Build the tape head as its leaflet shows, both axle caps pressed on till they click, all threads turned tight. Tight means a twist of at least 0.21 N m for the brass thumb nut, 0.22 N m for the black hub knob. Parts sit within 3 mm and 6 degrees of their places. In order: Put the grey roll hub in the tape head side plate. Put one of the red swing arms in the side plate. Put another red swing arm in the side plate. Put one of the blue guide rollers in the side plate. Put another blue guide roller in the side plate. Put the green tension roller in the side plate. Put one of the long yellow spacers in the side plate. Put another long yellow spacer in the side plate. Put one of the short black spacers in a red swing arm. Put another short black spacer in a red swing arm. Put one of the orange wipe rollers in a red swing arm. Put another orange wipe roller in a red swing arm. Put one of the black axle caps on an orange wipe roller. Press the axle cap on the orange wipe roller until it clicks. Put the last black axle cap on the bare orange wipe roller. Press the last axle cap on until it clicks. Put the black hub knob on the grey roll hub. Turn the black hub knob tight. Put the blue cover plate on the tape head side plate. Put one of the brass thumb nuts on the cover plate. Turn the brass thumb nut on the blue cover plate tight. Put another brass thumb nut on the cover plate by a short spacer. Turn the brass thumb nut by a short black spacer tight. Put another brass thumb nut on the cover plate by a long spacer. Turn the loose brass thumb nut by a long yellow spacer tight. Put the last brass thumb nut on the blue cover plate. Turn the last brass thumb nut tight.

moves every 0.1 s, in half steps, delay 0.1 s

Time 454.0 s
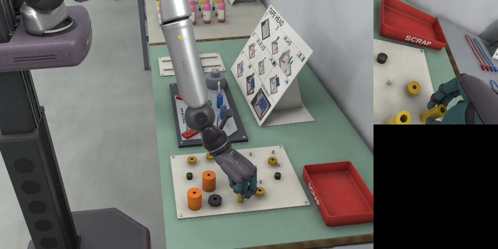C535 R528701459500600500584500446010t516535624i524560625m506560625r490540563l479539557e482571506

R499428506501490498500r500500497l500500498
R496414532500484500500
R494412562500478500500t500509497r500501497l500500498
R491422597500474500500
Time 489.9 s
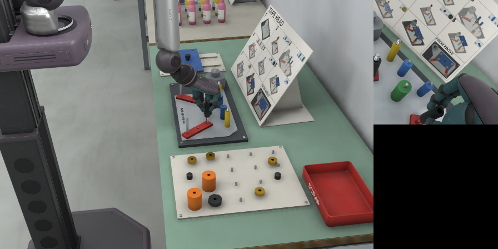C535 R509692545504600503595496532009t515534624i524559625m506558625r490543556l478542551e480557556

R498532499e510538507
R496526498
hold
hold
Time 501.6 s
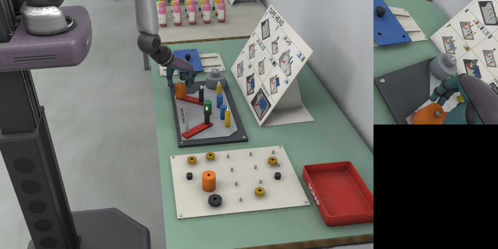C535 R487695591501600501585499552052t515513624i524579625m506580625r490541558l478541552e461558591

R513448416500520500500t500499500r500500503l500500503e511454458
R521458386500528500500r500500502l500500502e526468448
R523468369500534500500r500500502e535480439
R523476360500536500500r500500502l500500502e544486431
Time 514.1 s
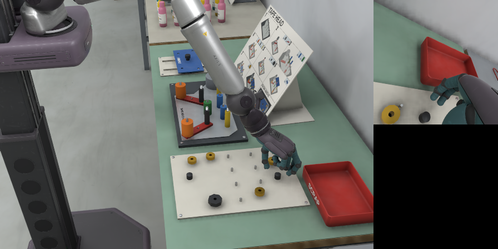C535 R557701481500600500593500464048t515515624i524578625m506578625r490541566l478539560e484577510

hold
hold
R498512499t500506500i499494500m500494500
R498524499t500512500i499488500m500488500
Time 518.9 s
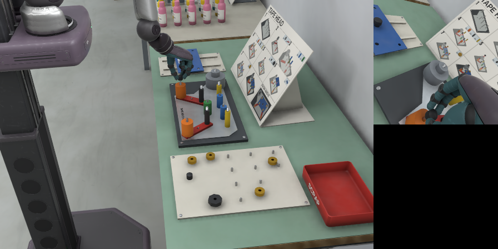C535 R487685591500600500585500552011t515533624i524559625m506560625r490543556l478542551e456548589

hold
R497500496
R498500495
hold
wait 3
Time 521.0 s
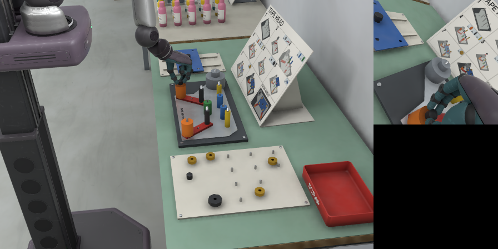C535 R486690590503600500585498552011t515533624i523560625m506560625r490543557l478542551e457554592

Rt500497500i500503500m500503500
R498496499499500502500t500495500i500505500m500505500
R498494499t500493500i500507500m500508500r500500503l500498504
R498482499t500495500m500506500r500498506l500499503
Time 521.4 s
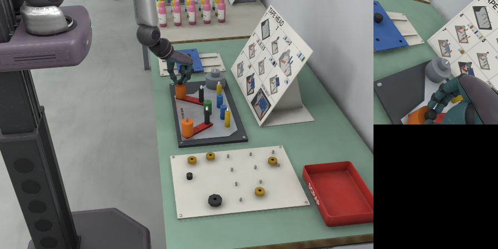C535 R486689590500600500585500552017t515530624i523563625m506563625r490543557l478542551e458552590

R501470498r500499504l501498505
R518470509r500497504l500500503
R533480518r500498504l500500503
R533494520l500500502
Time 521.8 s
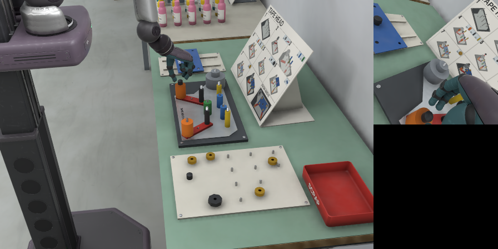C535 R487686590500600500585500552028t515526624i524568625m506569626r490541562l478540556e457548589

R519502510
R505508503r500501501l501500501
R498514499l501500501
R496520498
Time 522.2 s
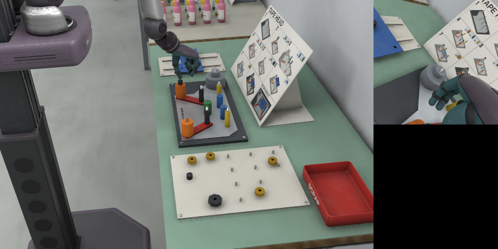C535 R491686593500600500585500552028t515525624i524568625m506569626r490540565l478540558e458548588

R496522498l500499501
R497522496
hold
R499508497t500500501
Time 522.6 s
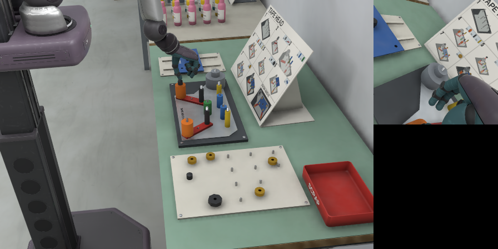C535 R491687593499600500585501552028t515525624i524568625m506569626r490540566l479539559e458549588

R499498497
R499490497
R494486494t500500501
R478486486e489494508
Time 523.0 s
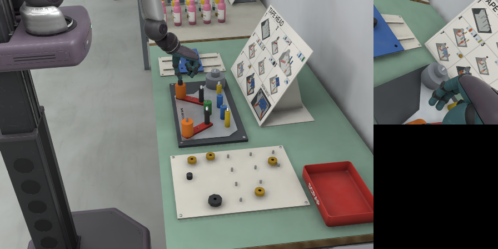C535 R491686593499600499585501552028t515525624i524568625m506569626r490540566l479539559e458549588

R463494476e489502512
R465508477t500500499
R479522484
R492526493
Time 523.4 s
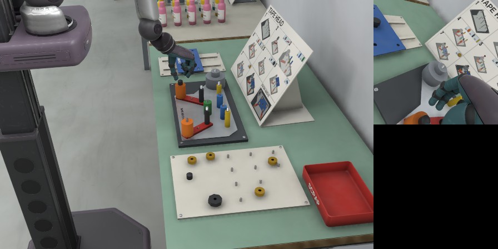C535 R487685590500600500585500552028t515525625i524568625m506569626r490540566l479539559e457548589

R496526498
hold
R496508498
hold
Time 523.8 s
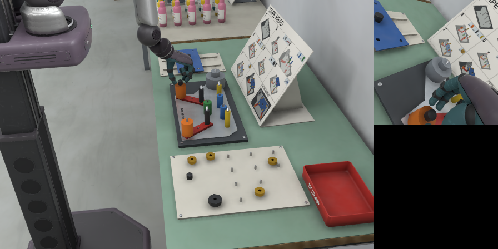C535 R486690590500600500585500552028t515525624i524568625m506569626r490540566l479539559e458553591

hold
hold
Rt500505500i500496500m500495499
Rt500510500m500495499
Ri500496500m500495500
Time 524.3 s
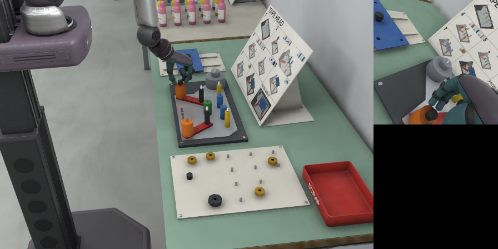C535 R486690590500600500585500552024t515527624i524566625m506566625r490540566l479539559e458553591

Rt500503500i500496500m500496500
Rt500498500i500496500m500496500
Rt500499500i500498500m500498500
Rt500504499m500499499
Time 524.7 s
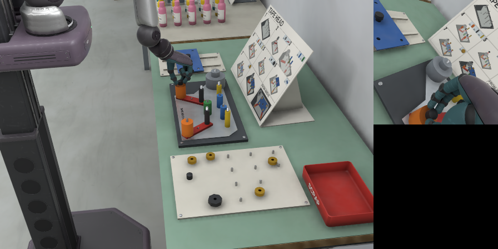C535 R486690590500600500585500552015t515532624i524561625m506562625r490540566l479539559e458553591

Rt501508498i499499499m500498499r500500497l501500498
Rt500505499i500500499m500499499
R499494497i500499499r500500497l501500497
R499492497t500504499i500497499m500498499r500500497
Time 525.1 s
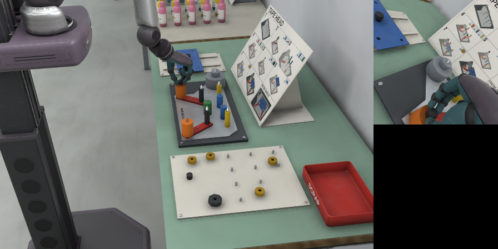C535 R486690590500600500585500552013t515534624i524562625m506562625r490540563l479539557e458553591

R499492497t500505499m500497499l500500498
Rr500500497l500500498
Rt500506499m500496499r500500497l500501498
Rt500506498i499497499l501501498
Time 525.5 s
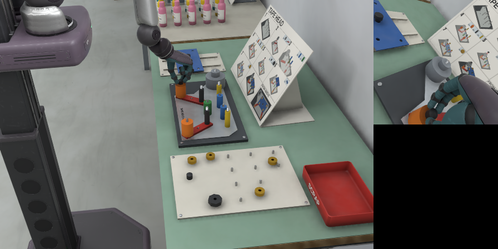C535 R486689590500600500585500552012t515535624i524561625m506562625r491540560l479539555e458552591

Rt501507498i499496499r500501497l500501498
Rm500495498l500501498
Rt500503499i500498500m500498499r500500499l500500499
R498502499t500500501i501500500m500501500r500499501l500499501
Rt500498500i500502500m500502500l500500502
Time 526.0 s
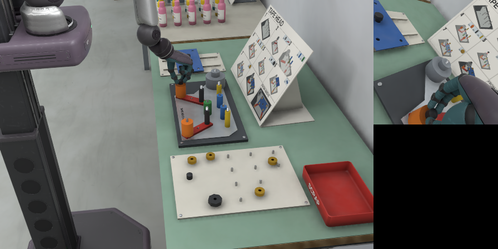C535 R486689590500600500585500552012t515535624i524561625m506561625r491541557l479541552e458552591

Rt500496500i500505500m500504500r500500501l500500501
R498490495500502500500t500488499i500511500m500511500r500500502l500500502
R498472492500510500500t500484500i500512500m500513500r500500503l500500503
R500460470500518500500t500488500r500499503l500500503
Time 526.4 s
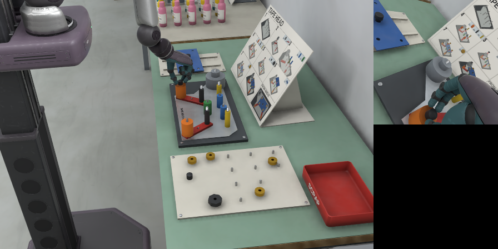C535 R486690590500600500585500552022t515530624i524567625m506567625r491540559l478540554e458553591

R504460438501528498500i500505500l500500503
R507472404501532498500r499500502
R509484378500536500500r499500502l500500502
R508494363500536500500r500500502e549508451
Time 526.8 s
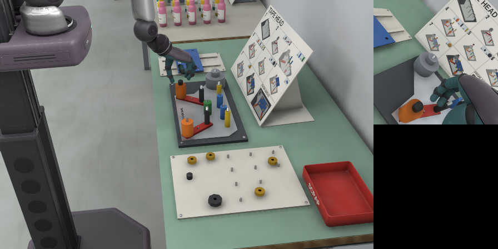C535 R487684582500600500592500540043t515518624i524576625m506576625r491539562l478540557e458547587

R509500357500538500500r500500502e554516445
R507506356500536500500e557524440
R509508357500536500500r500501502l501499501e559526432
R507510356500536500500e558528427
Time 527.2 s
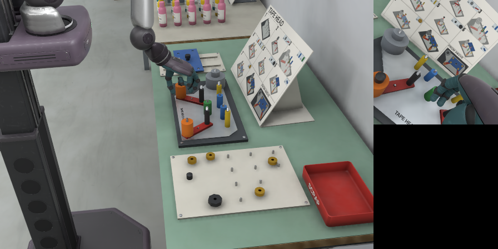C535 R489683559500600500598500519044t515517624i524576625m506576625r490539565l478540559e466549578

R509512357500536500500e556528421
R508514359500538500500
R508516359500538500500
R508518359500538500500
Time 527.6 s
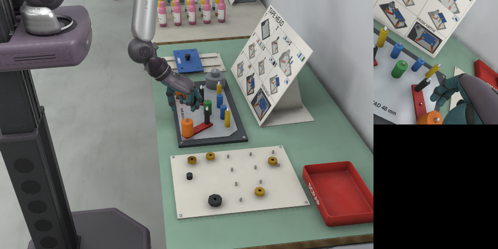C535 R490685535500600500600500498044t515517624i524576625m506576625r490540566l479539560e476554565

R508520359500536500500
R508522359500536500500e531532410
R508524359498536499500
R508526363498536499500
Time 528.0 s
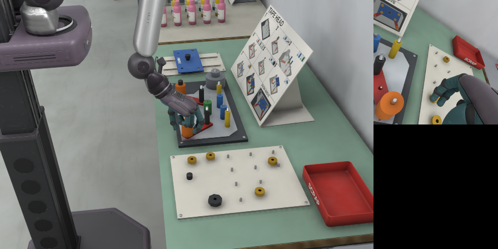C535 R492689512500600501597500477044t515517624i524576625m506576625r490540566l479539560e483559548

R507530370498538499500
R505536389500534500500
R502542420500528500500
R501542453500520500500
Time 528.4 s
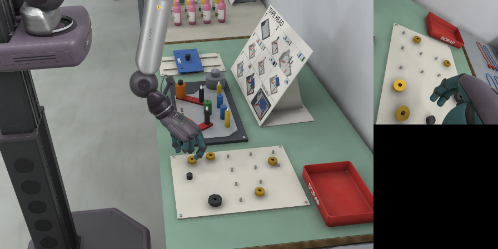C535 R493694490500600500590500457044t515517624i524576625m506576625r490540566l479539560e486565533

R500536479
R499524493
hold
hold
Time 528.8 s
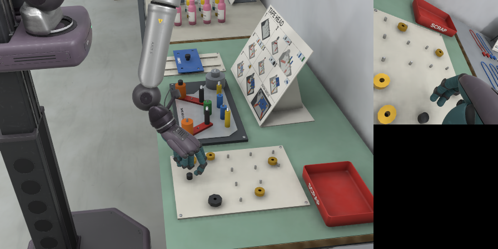C535 R494700483500600500586500449044t515517624i524576625m506576625r490540566l479539560e487571529

hold
hold
hold
R499500502
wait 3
R497512501t500506500i500495500m500494500
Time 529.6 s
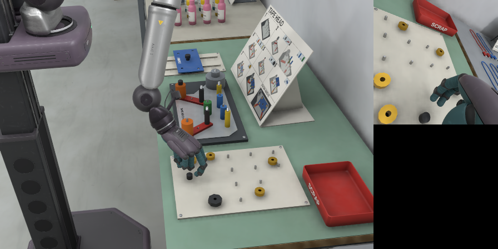C535 R494701484500600500586500449044t515517624i524576625m506576625r490540566l479539560e487572529

R495524502t500512500i500489500m500488500e505530507
R495532502i500489500m500488500
R497528501t500510500i500489500m500488500
R498520499i500496500m500495500
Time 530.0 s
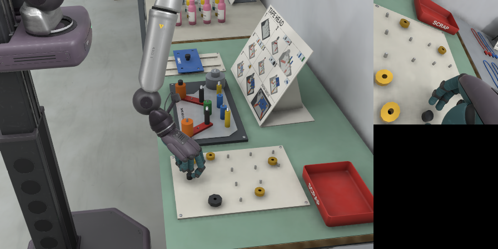C535 R493704484500600500586500449025t515527624i524567625m506566625r490540566l479539560e488575530

R498512499t500503500i500496500m500496500
Rt500503500i500497500m500498500
Rt500502499i499499500m500498499
Rt500506498i499498499m500496498r500500498l500500498
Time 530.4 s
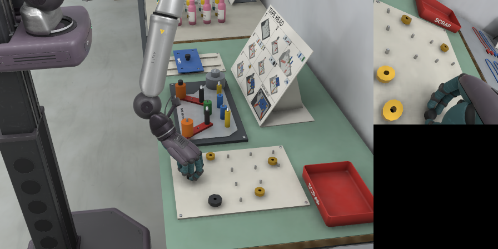C535 R494707484500600500586500449014t515532624i524561625m506560625r490540566l479539560e488578530

R497498501t501510497i499496499m500495498r500500497
R497488501500496500500l501500497
R497474505500490500500t501508498r500500497
R499458520500484500500t500505499m500497499r500500497l501501497
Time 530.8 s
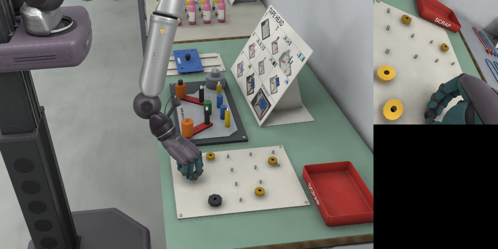C535 R493707484500600500586500449011t515534624i524561625m507559625r490540563l479539558e488578530

R499446540500478500500r500500497
R498438567500474500500r500500497l500500498
R495434588500474500500t500506498i499497499r500500497l500500498
R495436606500474500500e479438582
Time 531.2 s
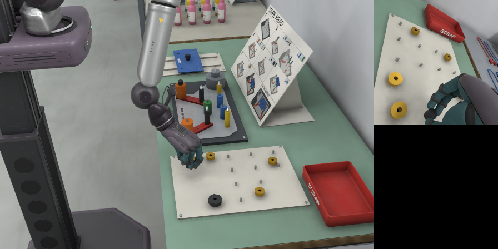C535 R493699489500600500591500459011t515533624i524560625m507558625r491540560l479540555e487570533

R495442615500474500500t501508498r499501498l500501498
R495448620500474500500t501509498i500496499
R495454620500474500500t501510497m499496498
R493462614503472499500t500506498i500497499m499497499r500501499l500501499
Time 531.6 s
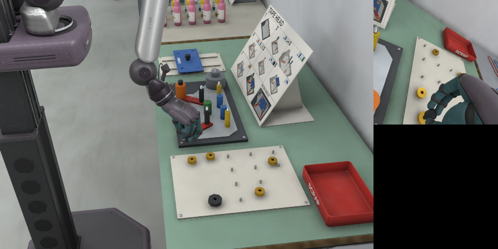C535 R493689508500600499596500474011t515534624i523561625m507559625r490541558l479540552e483559547

R493472605502474501500
R495488588502476501500t500504499r500502499
R498502567500482500500m500498499
R497510539t501506498i499495498m500497499
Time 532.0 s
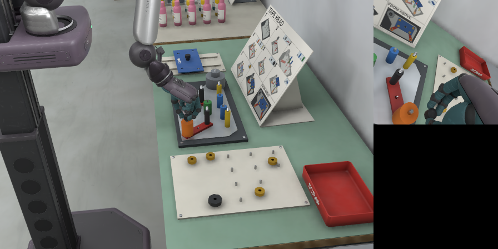C535 R492683527500600500599500489011t515534624i524561625m506558625r490542557l478541551e477552559

R498512517
R498508504
Rt501508498i499496499
hold
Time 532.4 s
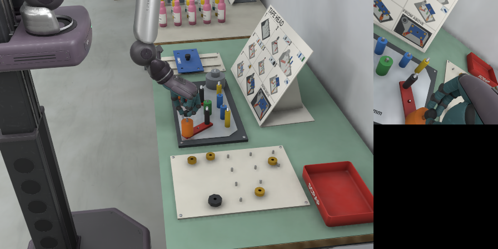C535 R492685532500600500600500493010t515534624i524560625m506557625r490543556l478541551e477554563

hold
Ri499495499
hold
hold
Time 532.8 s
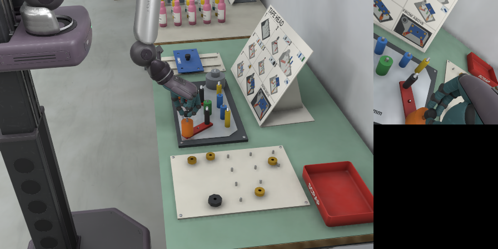C535 R492685532500600500600500493010t515534624i524561625m506558625r490543556l478541551e477554563

hold
Ri499495498
R497500496
hold
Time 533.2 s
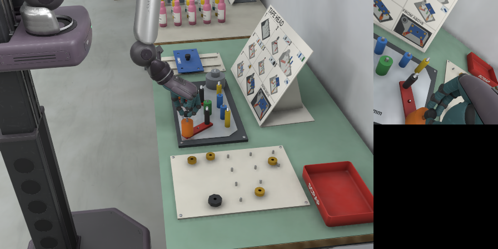C535 R492685532500600500600500493010t515534624i524560625m506558625r490543556l478541551e477554563

hold
hold
hold
R500504500t501509498m500497499e501506507
R501508498i499494498e503512506
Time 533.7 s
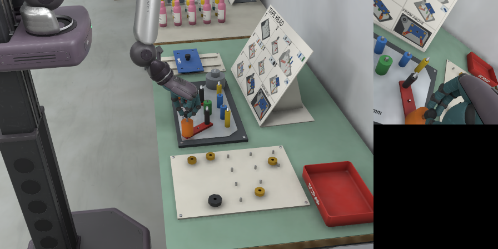C535 R492686531500600500600500493010t515534624i524560625m506558625r490543556l478541551e477554562

R501512498t501510497e504514505
R499512497e506510501
R499512497t500508498e505514503
R498512499
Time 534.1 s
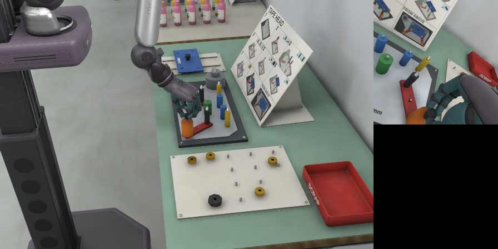C535 R492688531500600500600500493010t515534624i524560625m506558625r490543556l478541551e477556563

R498512499i499495499
R498510499t501507498
Ri499496499m500498499
Rt501506498
